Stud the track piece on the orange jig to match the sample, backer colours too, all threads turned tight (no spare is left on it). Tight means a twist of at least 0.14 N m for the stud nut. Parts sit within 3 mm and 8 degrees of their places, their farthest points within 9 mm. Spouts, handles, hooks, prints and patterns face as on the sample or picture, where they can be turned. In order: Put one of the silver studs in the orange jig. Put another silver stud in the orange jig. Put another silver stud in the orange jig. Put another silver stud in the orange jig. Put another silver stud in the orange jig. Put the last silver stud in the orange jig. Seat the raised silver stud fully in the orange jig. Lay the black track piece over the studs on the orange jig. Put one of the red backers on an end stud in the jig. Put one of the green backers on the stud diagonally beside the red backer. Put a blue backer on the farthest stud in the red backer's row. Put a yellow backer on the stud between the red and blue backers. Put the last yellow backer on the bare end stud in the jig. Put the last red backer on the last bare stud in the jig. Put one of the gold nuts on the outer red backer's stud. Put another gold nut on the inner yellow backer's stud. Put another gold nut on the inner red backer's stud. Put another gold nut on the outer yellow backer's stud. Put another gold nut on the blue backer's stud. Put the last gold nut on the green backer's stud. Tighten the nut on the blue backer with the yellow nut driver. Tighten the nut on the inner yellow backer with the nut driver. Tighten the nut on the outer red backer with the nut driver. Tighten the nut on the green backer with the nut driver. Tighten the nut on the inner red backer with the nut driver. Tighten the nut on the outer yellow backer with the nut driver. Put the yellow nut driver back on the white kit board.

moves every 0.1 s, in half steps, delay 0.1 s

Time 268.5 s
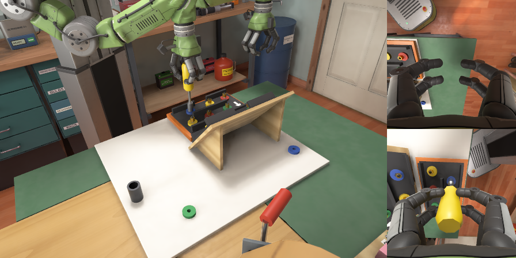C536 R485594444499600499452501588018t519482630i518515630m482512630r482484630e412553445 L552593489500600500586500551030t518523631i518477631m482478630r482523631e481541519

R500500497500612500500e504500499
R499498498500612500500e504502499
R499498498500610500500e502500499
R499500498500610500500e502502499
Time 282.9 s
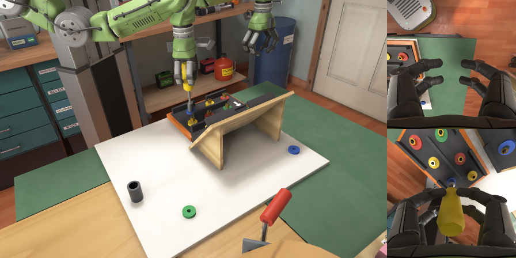C536 R485595444500600500481500402016t518484631i518516632m482516631r482485632e409546445 L552593489500600500586500551030t518523631i518477631m482478630r482523631e481540520

R498500501500568500500t500511491i500479486m500479486r500520486
R500498500499588498500t500513492i500478486m500478486r500522485
R497498500500600500500t500512492m500479486
R498498501502606499500m500480487
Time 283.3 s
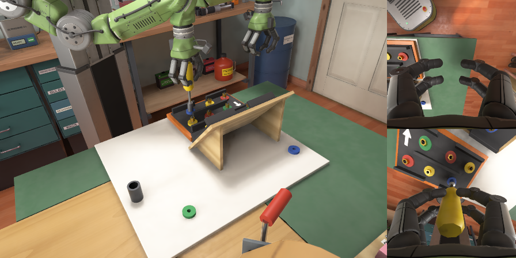C536 R485595444500600500439500420015t519484630i518516631m482515630r482485631e409549445 L552593489500600500586500551030t518523631i518477631m482478630r482523631e481540519

R498498501500606500500i500479487r500521486
R498498501500606500500t499511493i500480488m500482488
R498498501500606500500r500520487
R497498500500608500500e504510499
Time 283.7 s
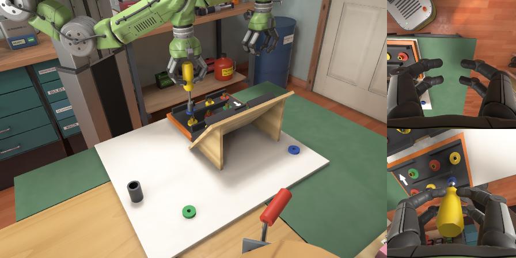C536 R485595444500600500401500485015t519484630i518516631m482514630r482485631e410553445 L552593489500600500586500551030t518523631i518477631m482478630r482523631e481540520

R498500501500608500500t500510493i500481488
R498500501500606500500e503502500
R498498501502606499500e500496500 Le502504499
R497498500502608499500i500481489m500483489e500494500
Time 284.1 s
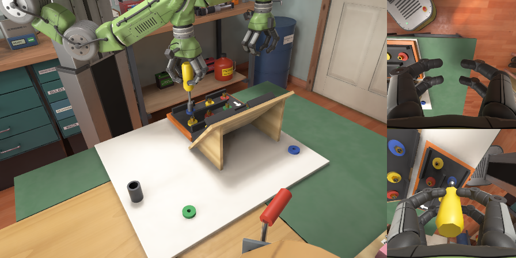C536 R485595444500600499419501559015t519484630i518516630m482514630r482485631e411555445 L552593489500600500586500551030t518523631i518477631m482478630r482523631e481540520

R497498500500606500500t499510494
R498498501500606500500e503502500
R498498501502606499500e500498500
R498498501502608499500e500496500
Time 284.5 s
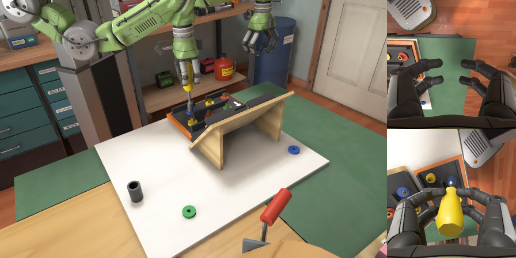C536 R485595444500600499483501599015t519484630i518516631m482514631r482485631e411555445 L552593489500600500586500551030t518523631i518477631m482478630r482523631e481541519

R498498501502608499500e502500499
R498498501502608499500e502500499
R498498501502606499500t499509494r500519488e502502499
R497498500500606500500e503502500
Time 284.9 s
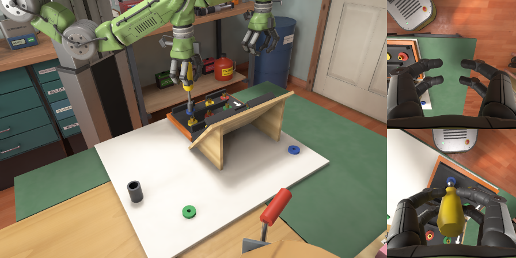C536 R485595444501600500558500582015t519484630i518516631m482514631r482485631e411555445 L552593489500600500586500551030t518523631i518477631m482478630r482523631e481540520

R497498500500608500500i500482489m500484489e503502500
R498498501502608499500r500518488e500500500
R498498501502608499500e500498500
R498498501502606499500m500483489
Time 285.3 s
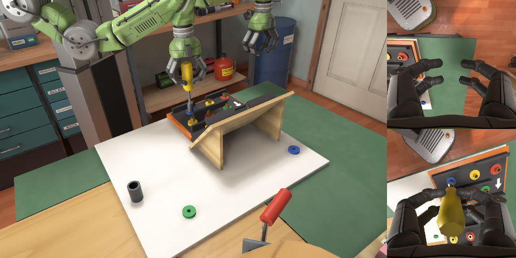C536 R485595444500600499598500518016t519484630i518516631m482514631r482485631e411555445 L552593489500600500586500551030t518523631i518477631m482478630r482523631e481541519

R498498501502604499500e504512499
R498498501500596500500
R498500501500586500500i500481488
R498500501500566500500
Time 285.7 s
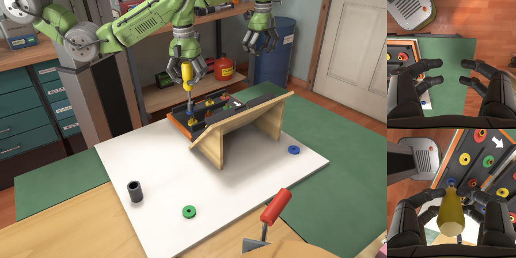C536 R485595444500600500584500446016t519484631i518516631m482514631r482485631e412557445 L552593489500600500586500551030t518523631i518477631m482478630r482523631e481541519

R497498500502546499500
R498498501502524499500
hold
hold
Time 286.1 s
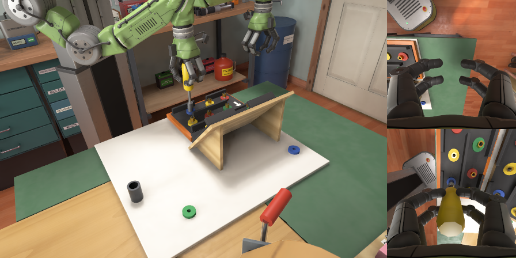C536 R485595444501600500560500420016t519483631i518516631m482514630r482485631e412559445 L552593489500600500586500551030t518523631i518477631m482478630r482523631e481541519

R497500500500500500500
Rt500508495i500485491m500487492r500515492
R498498501t500503499i500495498m500495498r500505498
R498496501500498500500t500499500i500501500m500501500r500499500
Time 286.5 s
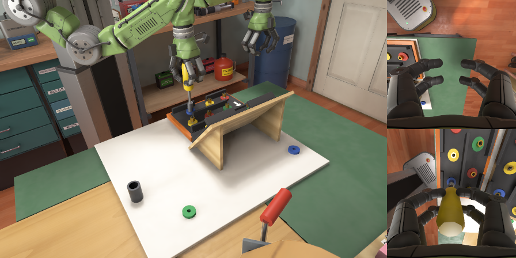C536 R485595444500600500559500420016t519483631i518516631m482514630r482485631e412559445 L552593489500600500586500551030t518523631i518477631m482478630r482523631e481541519

R498496501500496500500t500498500
R497498500500492500500t500497500i500502500m500503500r500498500
R497498500500482500500t500497500i500503500m500503500r500497500
R497498500500470500500t500496500i500505500m500506500r500495500
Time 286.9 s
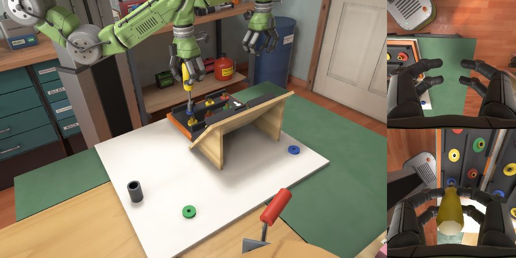C536 R485595444500600500562500421020t519481631i518517631m482515631r482484631e412559445 L552593489500600500586500551030t518523631i518477631m482478630r482523631e481541520

R497498500500446500500t500498500
R497500500500424500500i500502500e493482501 Le502502499
R498500501500404500500
R498500501500392500500
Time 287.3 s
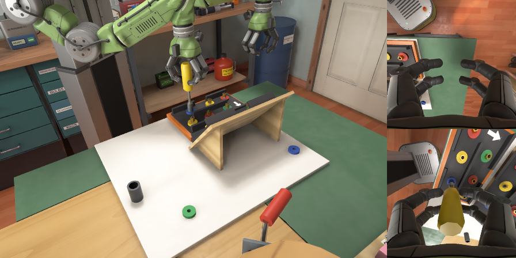C536 R485595444500600500586500449027t519478631i518521631m482520631r482479631e412557445 L552593489500600500586500551030t518523631i518477631m482478630r482523631e481541519

R497500500500388500500
R497498500500386500500
R497498500500386500500
R498498501500386500500
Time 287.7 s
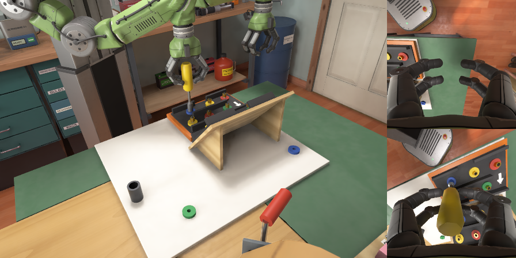C536 R485595444500600500596500527027t519478631i518521631m482521631r482479631e410552445 L552593489500600500586500551030t518523631i518477631m482478630r482523631e481541519

R498498501500386500500
R498500501500386500500
R497500500500386500500e497496500
R497498500500386500500
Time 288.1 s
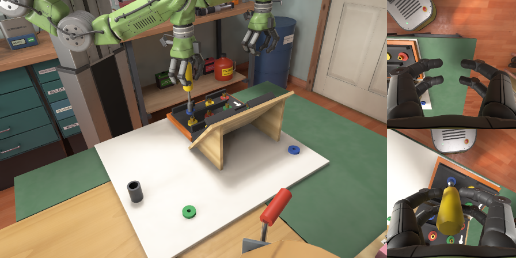C536 R485595444500600500545500589027t519478631i518521631m482521631r482479631e409549445 L552593489500600500586500551030t518523631i518477631m482478630r482523631e481541519

R498498501500386500500e500500500
R498498501500386500500e503500500
R497500500500386500500e503502500
R497498500500386500500e503502500
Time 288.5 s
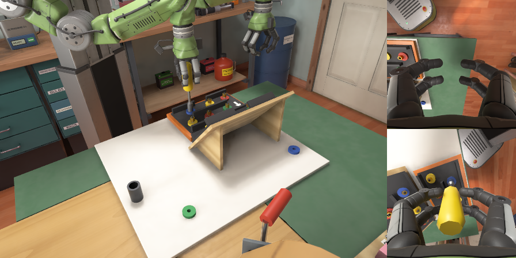C536 R485595444500600500465500594027t519478631i518521631m482521631r482479631e409548445 L552593489500600500586500551030t518523631i518477631m482478630r482523631e481542519

R497500500500386500500
R498500501500386500500e503500500 Le502498499
R498498501500386500500e503502500
R498498501500386500500e503502500
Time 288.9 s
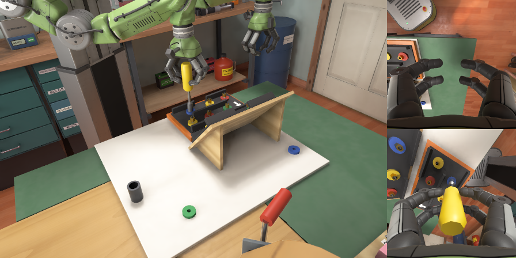C536 R485595444500600500407500538027t519478631i518521631m482521631r482479631e409548445 L552593489500600500586500551030t518523631i518477631m482478630r482523631e481541519

R497498500500392500500e502500499
R497500500500400500500e500502500
R497500500500422500500
R498498501500444500500
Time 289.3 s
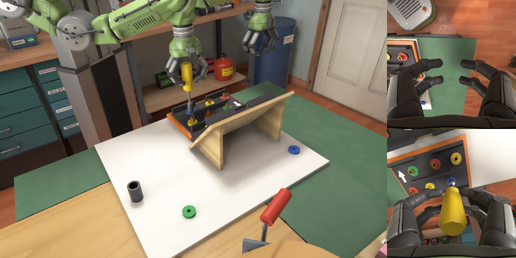C536 R485595444500600500408500461027t519478631i518521631m482521631r482479631e409549445 L552593489500600500586500551030t518523631i518477631m482478630r482523631e481541519

R498498501500470500500
hold
R497500500
hold
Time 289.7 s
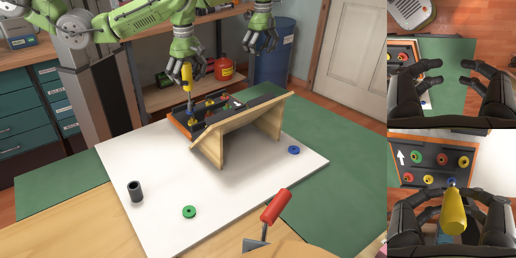C536 R485595444500600500421500439027t519478631i518521631m482521631r482479631e409547445 L552593489500600500586500551030t518523631i518477631m482478630r482523631e481541519

Rt500505500i500496500m500497500r500503500
R497500500t500507500i500494500m500495500r500505500
R497502500m500495500r500505500
Ri500494500m500495500r500506500
R498500501t500502500i500495499m500498500r500506500
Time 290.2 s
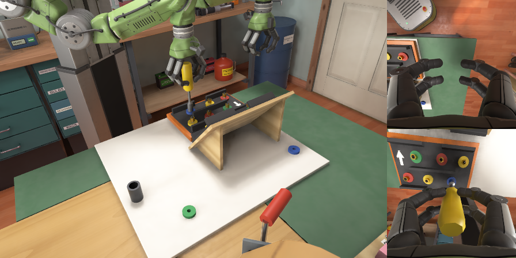C536 R485595444500600500421500439016t519484631i518517631m482517631r482483631e409548445 L552593489500600500586500551030t518523631i518477631m482478630r482523631e481541519

R498498501500510500500t500500498i500495497m500495497r500505497
R498500501500524500500t500506494i500486491m500487492r500513491
R498500501500548500500t500511491i500479485m500479486r500520485
R498498501500568500500r500522485
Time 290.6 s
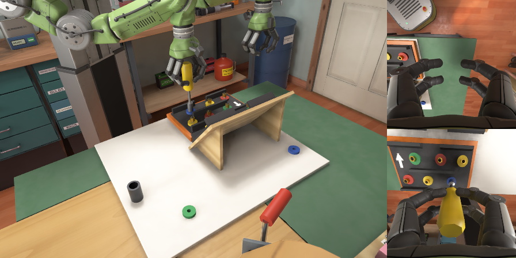C536 R485595444500600500416500445014t519485630i518515631m482516630r482484631e409548445 L552593489500600500586500551030t518523631i518477631m482478630r482523631e481541519

R497498500499590498500i500479486
R497498500499606498500t499511493m500481488
R498498501500612500500r500521486
R498498501500614500500m500482489
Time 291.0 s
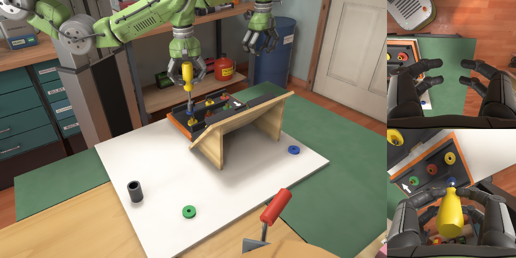C536 R485595444500600499400500504014t519485630i518515631m482514630r482484631e410552445 L552593489500600500586500551030t518523631i518477631m482478630r482523631e481541519

R498498501500614500500t499511493i500480487m500482489r500520487e506508501
R498498501500614500500
R498498501500614500500i500481487m500483489e503502500
R498498501500612500500i500481488e500500500
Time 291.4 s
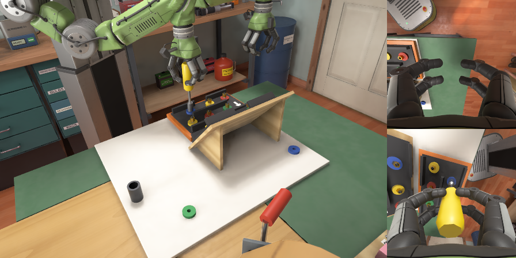C536 R485595444500600499435500576014t519484630i518515631m482515630r482484631e411555445 L552593489500600500586500551030t518523631i518477631m482478630r482523631e481541519

R497498500500592500500t500511494e500498500
R497498500502572499500e500498500
R498498501502562499500
R498498501500562500500m500483490r500519488e500498500 Le502502499
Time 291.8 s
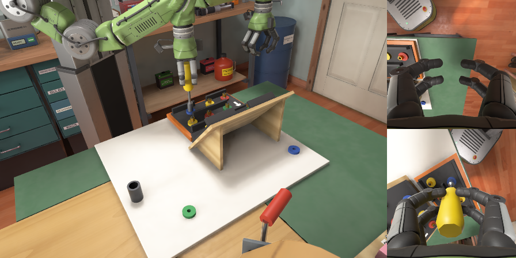C536 R485595444500600500498500600014t519485630i518515631m482515630r482484631e411555445 L552593489500600500586500551030t518523631i518477631m482478630r482523631e481541519

R498498501500562500500
R498498501500560500500e500500500 Le502504499
R498498501500560500500i500482488m500484490e500496500 Le502506499
R498498501500560500500
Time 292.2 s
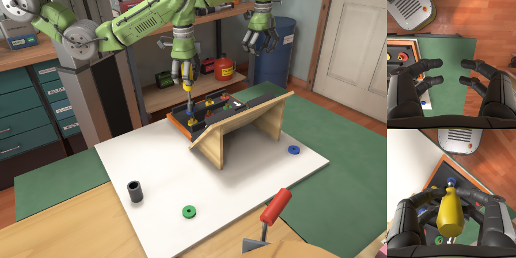C536 R485595444500600500540500591014t519485630i518515631m482515630r482484631e411555445 L552593489500600500586500551030t518523631i518477631m482478630r482523631e481541519

R497498500500562500500
R497498500502560499500
R498498501502546499500
R498498501500530500500
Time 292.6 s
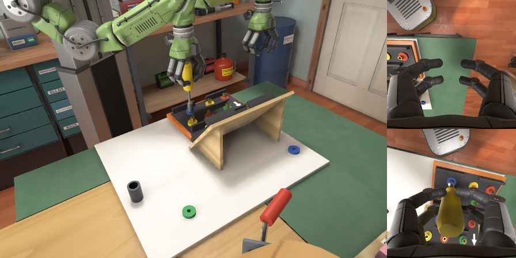C536 R485595444500600500575500566014t519485630i518515631m482515630r482484631e411556445 L552593489500600500586500551030t518523631i518477631m482478630r482523631e481542519

R498498501500522500500
R498498501500522500500t499509494r500518489
R498498501500492500500
Rm500484491
